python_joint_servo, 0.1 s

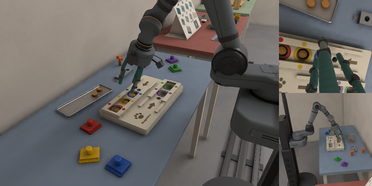R joints -15 10 17 129 -18 16 -40, 592 60 77, 36 -2 -93, 75 -58 30, 62. Torso joints 685. Base. Camera 161 763 555, 40 -74 -54, -88 -47 0
arm.servo_j([-0.266, 0.173, 0.293, 2.255, -0.308, 0.278, -0.698])
arm.gripper.move(0.062)
torso.move(0.685)
base.move(0.000, 0.000, 0.000)

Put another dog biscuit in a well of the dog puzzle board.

arm.servo_j([-0.215, 0.102, 0.301, 2.243, -0.322, 0.285, -0.818])
